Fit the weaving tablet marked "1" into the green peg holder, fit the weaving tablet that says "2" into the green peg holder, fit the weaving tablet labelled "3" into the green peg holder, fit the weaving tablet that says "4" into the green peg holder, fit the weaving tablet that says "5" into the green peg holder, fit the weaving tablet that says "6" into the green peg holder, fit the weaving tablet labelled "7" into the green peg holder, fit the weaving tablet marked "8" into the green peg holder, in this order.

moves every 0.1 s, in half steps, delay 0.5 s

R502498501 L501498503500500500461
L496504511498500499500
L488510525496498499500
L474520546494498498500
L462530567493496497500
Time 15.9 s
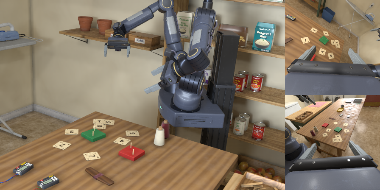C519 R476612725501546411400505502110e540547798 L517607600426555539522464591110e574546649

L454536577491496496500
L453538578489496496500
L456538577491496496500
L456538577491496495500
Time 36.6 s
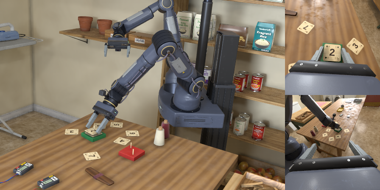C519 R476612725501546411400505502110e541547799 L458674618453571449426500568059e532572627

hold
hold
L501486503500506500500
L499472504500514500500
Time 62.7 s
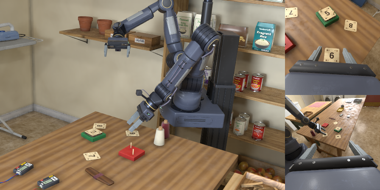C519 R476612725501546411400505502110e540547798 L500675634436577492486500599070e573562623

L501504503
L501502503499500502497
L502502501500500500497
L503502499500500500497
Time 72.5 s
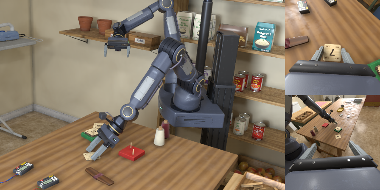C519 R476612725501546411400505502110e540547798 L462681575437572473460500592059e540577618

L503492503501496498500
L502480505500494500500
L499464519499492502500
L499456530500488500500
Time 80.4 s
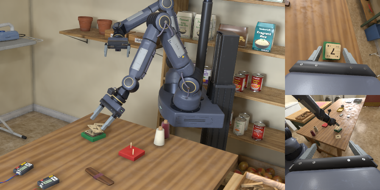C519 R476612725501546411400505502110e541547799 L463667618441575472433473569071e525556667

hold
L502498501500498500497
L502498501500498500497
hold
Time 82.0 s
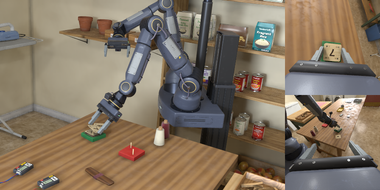C519 R476612725501546411400505502110e541547799 L461672618441575471432473568059e519561669

L499492502501500492497
L500492500501500485497
L498492499502500477497
L495490496501500475497e556494397
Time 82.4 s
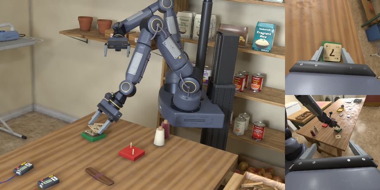C519 R476612725501546411400505502110e541547799 L461672618441575471432473568059e519561669

L496488494499500474497e540508411
L497494501502500471497e518516436
L495498502502498473497
L496502505502500477497
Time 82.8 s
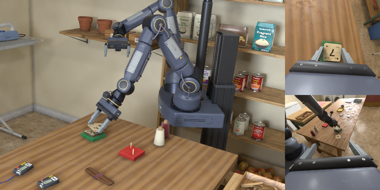C519 R476612725501546411400505502110e541547799 L460671618446579472431477568059e523559664

L500502504501500485497
L501500503501500492497
L501498503501500498497
hold
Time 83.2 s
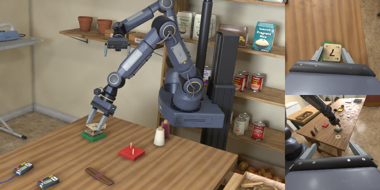C519 R476612725501546411400505502110e541547799 L459669617463589472427491568059e532559646

L502498501500500500497
L502498501500500500497
L502498501500500500497
L502500501499500502497
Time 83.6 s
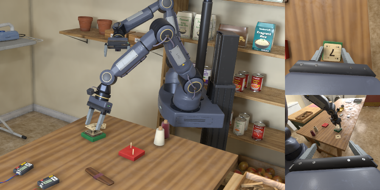C519 R476612725501546411400505502110e541547799 L458670618475593473426500568059e530562644

L499500502499500502497
L499504502500502500497
L502510501500502500497
L502512501500500500500
L502512501
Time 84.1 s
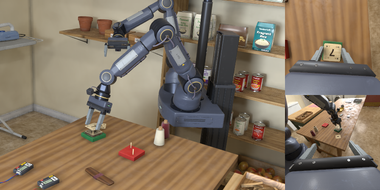C519 R476612725501546411400505502110e541547799 L458670618475593473426500567059e530562643

L502510501500500500497
L502510501500500500511
L502508501
L502504501
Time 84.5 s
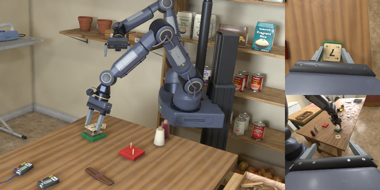C519 R476612725501546411400505502110e541547799 L458671618474593473427500568059e529562643

hold
hold
hold
hold
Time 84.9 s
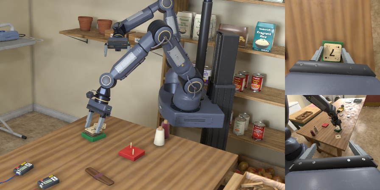C519 R476612725501546411400505502110e541547799 L458674618475593473427500568059e527563643

hold
L502482501497500503500
L501464503493500506500
L502452511487504512500
L505452521480510518500
L505458538480518520500e520464559
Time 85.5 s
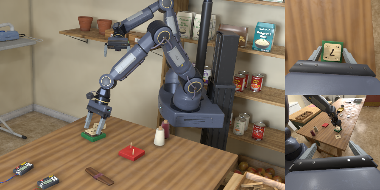C519 R476612725501546411400505502110e541547799 L458675618475593473427500568070e527564643

L507468550482522519500e515470568
L507480550487522517500e505478570
L508490546491520512500e505486543
L508498541493518508500e513494494
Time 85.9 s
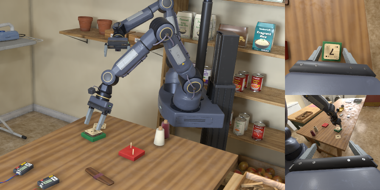C519 R476612725501546411400505502110e541547799 L458668619470590468428500569070e530559647

L509504544495524509500e518502458
L507508550494530511500
L504514551496534511500
L504520546497536507500
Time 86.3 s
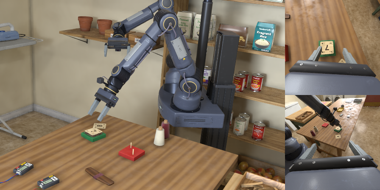C519 R476612725501546411400505502110e541547799 L459661628452580463439500579070e534552662

L504524540498536506500
L504526534500534504500
L505528526501534503500
L504526519501532503500
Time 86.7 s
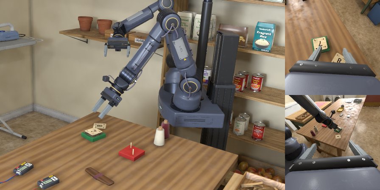C519 R476612725501546411400505502110e541547799 L461663638441574469454501589070e537552656

L502520511499524502500
L500514504500516500500
L502506501
hold
